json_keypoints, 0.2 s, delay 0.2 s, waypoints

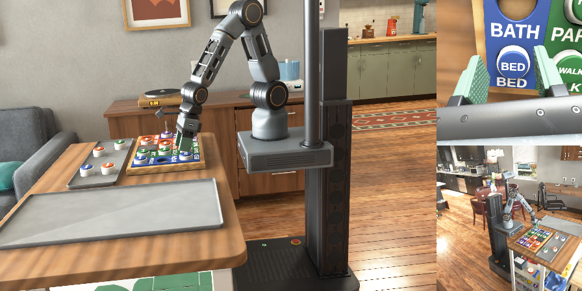R 402 167 878, 31 8 -95, 23 -97 0, 55. Base. Camera 337 1561 1291, -4 -96 -29, -100 6 -7
{"arm": {"points": [364.8, 157.6, 992.2, 392.9, 203.1, 878.4, 410.3, 130.0, 878.2]}, "base": [0.0, 0.0, 0.000]}

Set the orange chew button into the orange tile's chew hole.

{"arm": {"points": [362.7, 157.0, 1009.3, 388.8, 202.5, 894.9, 406.4, 128.8, 894.7]}, "base": [0.6, 0.0, 0.000]}
